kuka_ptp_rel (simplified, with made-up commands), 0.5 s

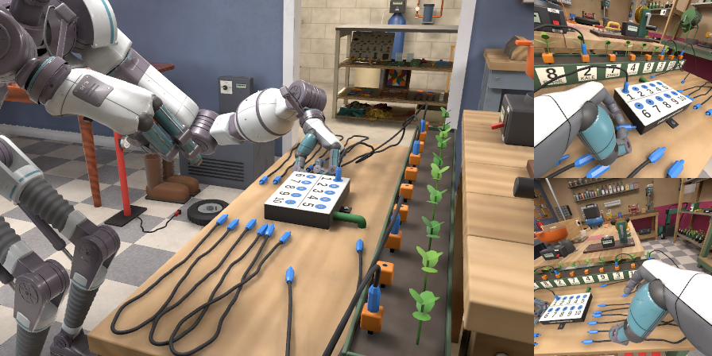R joints 99 82 -59 123 73 -45 74, 704 -299 196, 17 62 -76, 97 -25 1, 50, tips 22 10 153, 21 106 155, 9 54 92. L joints 67 30 -20 97 66 -70 24, 804 117 0, -16 -62 -77, -97 26 0, 0, tips 25 -41 133, 27 -68 135, 9 -54 88. Torso joints 285. Base. Camera 1084 -857 409, -35 86 -37, 93 37 0

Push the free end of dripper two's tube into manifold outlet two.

R: GRIP(50.4)
L: PTP_REL {A1 1.07, A2 0.24, A3 0.15, A4 0.78, A5 0.20, A6 -1.17, A7 1.26}
L: SET_thumb({thumb_x 0.0, thumb_y 3.0, thumb_z 1.0})
L: SET_index({index_x -0.9, index_y -3.0, index_z 1.5})
L: SET_middle({middle_x 0.1, middle_y -0.1, middle_z -6.4})
